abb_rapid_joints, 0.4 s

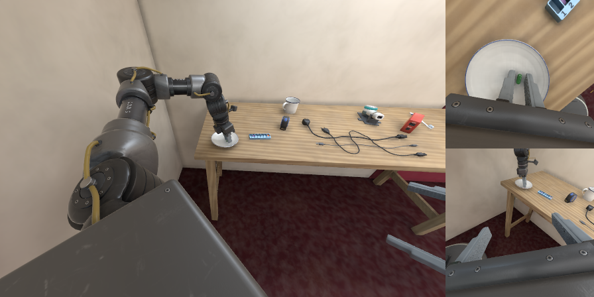R joints 65 42 -37 127 -61 12 -113, 448 -68 215, 6 92 -38, 93 9 36, 110. L joints 110 70 -114 102 -67 -1 -67, 518 497 20, 29 -5 -96, -17 -99 0, 18. Torso joints 591. Camera 105 63 493, 49 56 -67, 76 -66 0
T_ROB_R: MoveAbsJ [65.1,41.5,-37.2,126.8,-61.2,12.2,-113.2], vmax, fine, tool0;
T_ROB_R: g_MoveTo 110.0;
T_ROB_L: MoveAbsJ [109.8,69.7,-114.2,102.5,-67.4,-1.0,-67.4], vmax, fine, tool0;
T_ROB_L: g_MoveTo 18.0;
Set_torso [590.7];

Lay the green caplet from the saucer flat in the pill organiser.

T_ROB_L: g_MoveTo 7.0;
